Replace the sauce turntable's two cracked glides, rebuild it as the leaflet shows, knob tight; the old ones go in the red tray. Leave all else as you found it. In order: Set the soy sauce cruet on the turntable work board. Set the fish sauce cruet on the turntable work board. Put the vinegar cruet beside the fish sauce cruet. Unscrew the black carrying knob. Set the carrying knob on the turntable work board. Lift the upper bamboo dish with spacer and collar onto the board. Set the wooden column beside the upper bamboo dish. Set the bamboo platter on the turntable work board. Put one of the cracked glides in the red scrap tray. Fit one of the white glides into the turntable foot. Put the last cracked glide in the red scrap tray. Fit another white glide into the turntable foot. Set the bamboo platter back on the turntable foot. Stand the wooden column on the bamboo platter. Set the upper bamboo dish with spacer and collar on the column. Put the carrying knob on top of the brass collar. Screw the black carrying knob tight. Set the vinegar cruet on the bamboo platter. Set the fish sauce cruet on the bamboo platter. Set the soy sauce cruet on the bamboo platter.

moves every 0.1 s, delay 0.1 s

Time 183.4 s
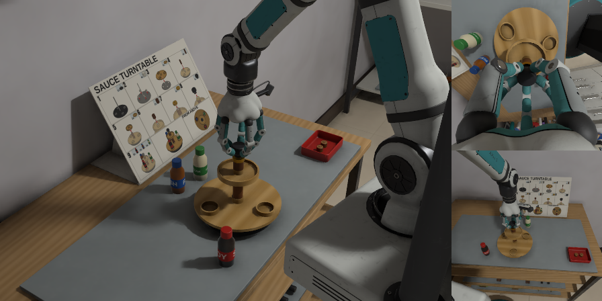C533 R509680528500600500476500403030t500477646i522493647m514519647r487519646l478493646e557550469

R502499500500546500500
R502499500500551500500t500511494i484506491m489486491l516505492
R501499500500552500500t500512494i483506491r510485491l517505491
R501498500500552500500
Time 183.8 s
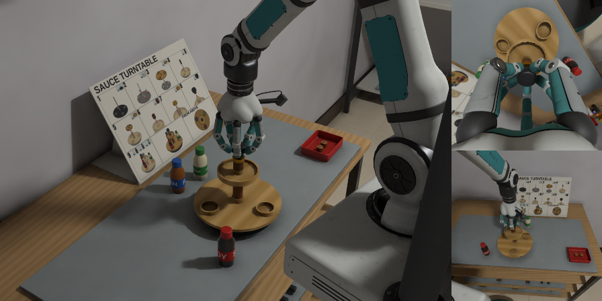C533 R509680528500600500418500443029t500478646i522493646m514519646r487519646l478493646e558550469

R501498500500552500500
R501499500500552500500
R501498500500552500500
R501498500500553500500
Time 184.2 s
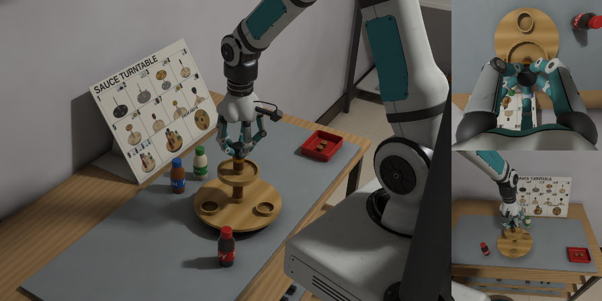C533 R509680528500600500402500517029t500478646i522492646m514519646r487519646l478493646e558550469

R501498500500553500500
R501498500500552500500i483507491m488486491r509484491
R502498500500552500500
R502498500500552500500
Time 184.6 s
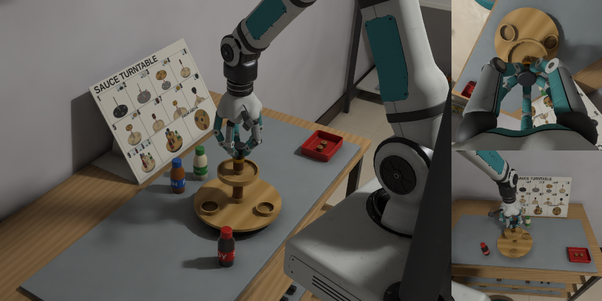C533 R509680528500600500443500582029t500477646i522493646m514519646r487519646l478493646e557550469

R502498500500552500500
R502498500500552500500
R502498500500552500500
R502498500500552500500
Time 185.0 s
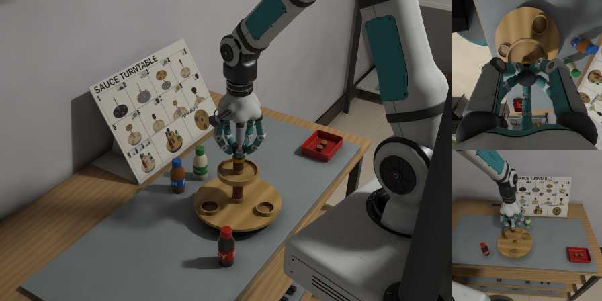C533 R509680528500600500517500598029t500477646i522493646m514519646r487518646l478493646e557550469

R502498500500552500500
R502498500500552501500
R502498500500552501500
R502498500500552500500i483508490l517505491
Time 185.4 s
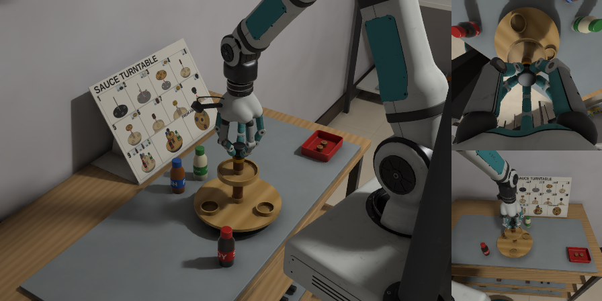C533 R509680528500600500582500558029t500477646i522493646m514519646r487518646l478493646e558550469

R502498500500552500500
R501498500500552500500
R502498500500553500500t500507497i490504495m494492495r506491495l510503496
R502498500500553500500t500501500i499500500m500499500r501499500l501500500
